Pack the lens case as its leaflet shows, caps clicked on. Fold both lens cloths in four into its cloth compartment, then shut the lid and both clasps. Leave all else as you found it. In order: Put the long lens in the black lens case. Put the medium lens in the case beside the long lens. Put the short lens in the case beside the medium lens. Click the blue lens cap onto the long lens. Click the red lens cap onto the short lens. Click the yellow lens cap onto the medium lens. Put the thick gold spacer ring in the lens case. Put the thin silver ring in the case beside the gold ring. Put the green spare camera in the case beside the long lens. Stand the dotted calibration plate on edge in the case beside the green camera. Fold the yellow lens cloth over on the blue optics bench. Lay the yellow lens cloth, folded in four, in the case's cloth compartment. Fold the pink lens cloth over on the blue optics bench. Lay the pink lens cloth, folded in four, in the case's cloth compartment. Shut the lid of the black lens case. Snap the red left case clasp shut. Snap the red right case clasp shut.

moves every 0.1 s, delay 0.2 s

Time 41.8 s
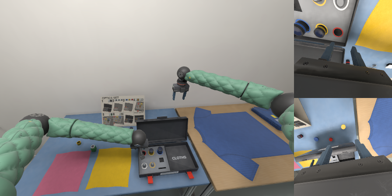C534 R562623430500600500599500510069e645566333 L484684364499596530400500496052e367598337

L454494512491504500500e469479481
L459496521492507500500e478478488
L465498528492510500500
L469500535492511501500
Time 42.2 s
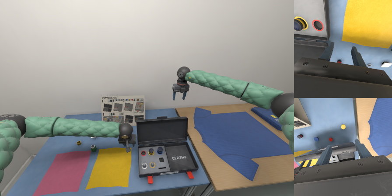C534 R562623430500600500599500510069e645567333 L466682369500598518400500502052e351590328

L473499539493510501503
L477500541493510501500
L480501541493510501500e513494514
L490503541495508501500
